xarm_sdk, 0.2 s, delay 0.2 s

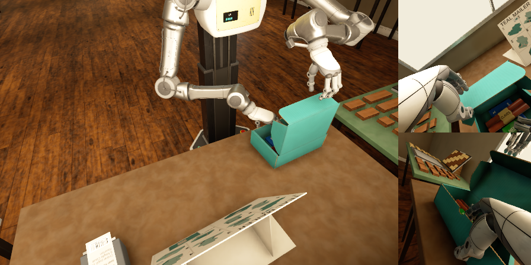R 471 -11 840, 13 24 -96, 73 63 25, 69, tips 12 8 134, 25 94 135, 7 94 135, -12 94 131. L 575 78 1089, 2 0 -100, -100 -7 -2, 40, tips 14 -23 134, 25 -79 135, 6 -79 135, -11 -80 131. Base. Camera 1080 -537 1595, -68 21 -70, 37 93 -8
right.set_servo_cartesian([470.7, -11.1, 840.2, 165.3, -5.2, 132.1])
right.set_gripper_position(569)
right.move_thumb(11.6, 8.2, 134.2)
right.move_index(24.5, 93.9, 135.0)
right.move_middle(6.8, 93.8, 135.1)
right.move_ring(-11.5, 94.1, 131.3)
left.set_servo_cartesian([575.4, 78.2, 1088.8, -178.7, 0.1, -86.0])
left.set_gripper_position(325)
left.move_thumb(14.0, -23.1, 134.2)
left.move_index(25.1, -78.7, 135.2)
left.move_middle(6.3, -79.1, 135.0)
left.move_ring(-11.3, -79.6, 131.3)
base.move(0.0, 0.0, 0.0)

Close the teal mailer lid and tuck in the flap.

right.set_servo_cartesian([468.3, -12.9, 827.3, 168.0, -5.8, 131.8])
right.set_gripper_position(536)
right.move_thumb(11.8, 8.5, 134.2)
right.move_index(24.5, 93.8, 135.0)
right.move_middle(5.7, 86.0, 136.2)
right.move_ring(-12.2, 94.9, 130.5)
left.set_servo_cartesian([613.8, 80.7, 1069.5, -191.0, 0.1, -85.6])
left.set_gripper_position(324)
left.move_thumb(13.9, -23.0, 134.1)
left.move_index(25.1, -78.6, 135.2)
left.move_middle(6.3, -78.6, 134.9)
left.move_ring(-11.3, -80.4, 131.3)
